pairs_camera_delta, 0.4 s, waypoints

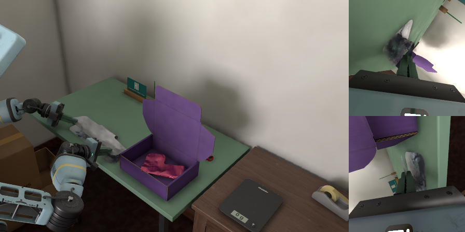R -285 151 1457, 60 3 80, -34 91 23, 2. L -477 26 1612, 92 36 13, 38 -90 -21, 2. Base. Camera 1000, 5 -83 -56

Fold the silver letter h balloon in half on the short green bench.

R: position x=-5 y=+17 z=+8 rotation rx=+4.1 ry=+2.2 rz=-2.9 grip=+3 | L: position x=+1 y=+1 z=-1 rotation rx=+0.4 ry=+0.6 rz=-0.5 grip=+1 | base forward=+1 left=+0 turn_left=+0.0
